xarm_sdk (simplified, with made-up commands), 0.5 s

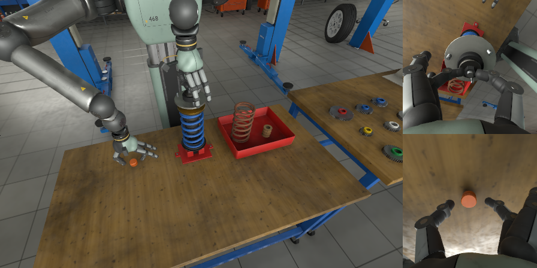R 431 -277 29, -1 0 -100, -1 100 0, 59, tips 0 -40 145, 23 103 129, 0 37 147, -23 102 129. L 446 -2 333, 0 1 -100, -95 -32 0, 18, tips 0 19 130, 23 -78 145, 0 -17 133, -23 -78 145. Base. Camera 990 -126 686, -67 20 -72, 30 95 -2
right.set_servo_cartesian([431.2, -277.4, 29.4, -179.8, -0.4, -179.3])
right.set_gripper_position(399)
right.move_thumb(0.0, -39.9, 145.1)
right.move_index(23.0, 102.8, 128.9)
right.move_middle(0.0, 37.1, 146.8)
right.move_ring(-23.0, 102.2, 129.2)
left.set_servo_cartesian([445.8, -1.5, 333.3, 180.0, 0.5, -71.5])
left.set_gripper_position(124)
left.move_thumb(0.0, 19.2, 129.6)
left.move_index(23.0, -77.6, 144.8)
left.move_middle(0.0, -16.9, 132.7)
left.move_ring(-23.0, -78.1, 145.4)
base.move(0.0, 0.0, 0.0)

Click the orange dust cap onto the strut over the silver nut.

right.set_servo_cartesian([431.5, -277.5, 20.8, -179.8, -0.2, -179.3])
right.set_gripper_position(283)
right.move_thumb(0.0, -31.0, 145.1)
right.move_index(23.0, 102.5, 128.8)
right.move_middle(0.0, 27.8, 146.9)
right.move_ring(-23.0, 102.2, 129.1)
left.set_servo_cartesian([446.6, -0.7, 348.9, 180.0, 0.5, -71.0])
left.set_gripper_position(284)
left.move_thumb(0.0, 31.7, 128.9)
left.move_index(23.0, -98.7, 132.3)
left.move_middle(0.0, -29.0, 130.5)
left.move_ring(-23.0, -95.9, 135.7)
